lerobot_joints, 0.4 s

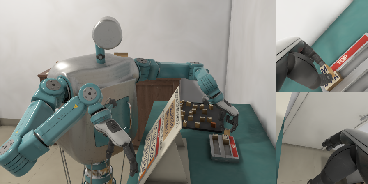R joints 66 51 -35 132 55 -107 55, 468 -239 176, 0 0 -100, 100 0 0, 96, tips 15 -12 123, 21 106 124, 4 106 125. L joints 80 67 -72 118 50 -87 80, 510 348 84, -4 -2 -100, -86 -50 5, 8, tips 15 -32 124, 15 -65 125, 7 -45 63. Torso joints 261. Base. Camera 1032 -710 650, -68 66 -32, 71 71 -3
{"right_j1.pos": 65.8, "right_j2.pos": 50.6, "right_j3.pos": -35.2, "right_j4.pos": 131.5, "right_j5.pos": 55.2, "right_j6.pos": -106.5, "right_j7.pos": 55.1, "right_grip.pos": 100, "right_thumb_x.pos": 15.0, "right_thumb_y.pos": -12.0, "right_thumb_z.pos": 123.1, "right_index_x.pos": 21.2, "right_index_y.pos": 105.6, "right_index_z.pos": 124.3, "right_middle_x.pos": 4.0, "right_middle_y.pos": 106.3, "right_middle_z.pos": 125.3, "left_j1.pos": 80.4, "left_j2.pos": 66.7, "left_j3.pos": -72.2, "left_j4.pos": 117.9, "left_j5.pos": 49.8, "left_j6.pos": -87.4, "left_j7.pos": 79.5, "left_grip.pos": 9, "left_thumb_x.pos": 14.9, "left_thumb_y.pos": -31.8, "left_thumb_z.pos": 124.1, "left_index_x.pos": 15.0, "left_index_y.pos": -65.2, "left_index_z.pos": 125.0, "left_middle_x.pos": 6.8, "left_middle_y.pos": -44.9, "left_middle_z.pos": 62.9, "t1.pos": 261.0, "forward.pos": 0.0, "left.pos": 0.0, "turn_left.pos": 0.0}

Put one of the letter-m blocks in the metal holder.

{"right_j1.pos": 65.8, "right_j2.pos": 50.6, "right_j3.pos": -35.1, "right_j4.pos": 131.6, "right_j5.pos": 55.2, "right_j6.pos": -106.5, "right_j7.pos": 55.1, "right_grip.pos": 100, "right_thumb_x.pos": 15.0, "right_thumb_y.pos": -12.0, "right_thumb_z.pos": 123.1, "right_index_x.pos": 21.2, "right_index_y.pos": 105.6, "right_index_z.pos": 124.3, "right_middle_x.pos": 4.0, "right_middle_y.pos": 106.3, "right_middle_z.pos": 125.3, "left_j1.pos": 78.7, "left_j2.pos": 61.8, "left_j3.pos": -73.7, "left_j4.pos": 117.0, "left_j5.pos": 43.8, "left_j6.pos": -90.8, "left_j7.pos": 86.9, "left_grip.pos": 0, "left_thumb_x.pos": 16.2, "left_thumb_y.pos": -47.6, "left_thumb_z.pos": 119.4, "left_index_x.pos": 17.2, "left_index_y.pos": -49.5, "left_index_z.pos": 120.4, "left_middle_x.pos": 6.8, "left_middle_y.pos": -44.5, "left_middle_z.pos": 63.2, "t1.pos": 260.9, "forward.pos": 0.0, "left.pos": 0.0, "turn_left.pos": 0.0}
